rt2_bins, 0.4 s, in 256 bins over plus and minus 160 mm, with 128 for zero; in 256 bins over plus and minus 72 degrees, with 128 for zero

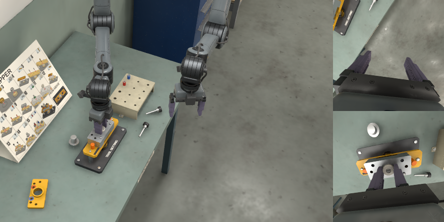R 391 -272 121, 0 0 -100, -87 49 0, 30. L 490 29 293, 0 0 -100, 0 100 0, 94. Base. Camera 1592 -303 1461, -68 16 -72, 14 99 8

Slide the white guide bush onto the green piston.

0 128 128 130 128 128 128 136 128 128 128 128 128 128 0 128 128 128
